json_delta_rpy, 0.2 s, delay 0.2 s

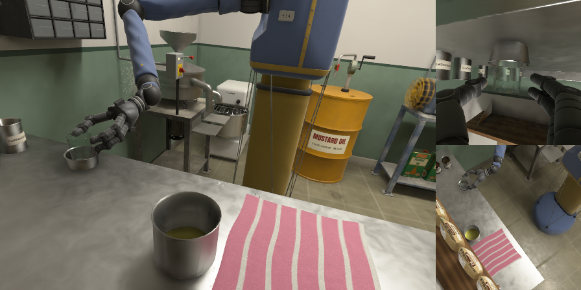R 861 -538 967, 90 -28 -34, 29 96 -1, 86, tips 0 -55 176, 15 53 178, -15 53 178. Camera 1388 -3 1288, -88 -22 -43, -28 96 9

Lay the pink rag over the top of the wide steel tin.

{"arm": {"position": {"x": -10.3, "y": 24.9, "z": 30.2}, "rotation": {"roll": 0.6, "pitch": 2.5, "yaw": 0.6}, "grip": 0.57}}
